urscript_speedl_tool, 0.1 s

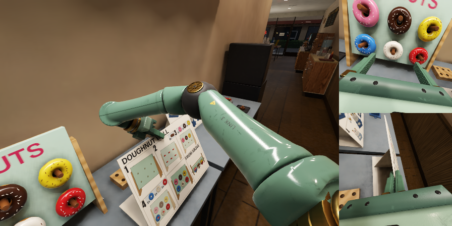R -36 363 536, 70 63 34, 70 -49 -52, 3. L -305 464 192, -78 25 57, 59 0 81, 104. Base. Head -43 26. Camera 642, 0 44 90, 100 0 0

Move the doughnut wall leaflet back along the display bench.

speedl(in_tool([-0.150, -0.002, -0.138, 0.00, 0.02, -0.04]), a=5) # right
rq_move(255) # right
speedl(in_tool([0.000, 0.000, 0.000, 0.00, 0.00, 0.00]), a=5) # left
rq_move(13) # left
set_base([0.000, 0.000, 0.00])
set_head([0.00, 0.00])
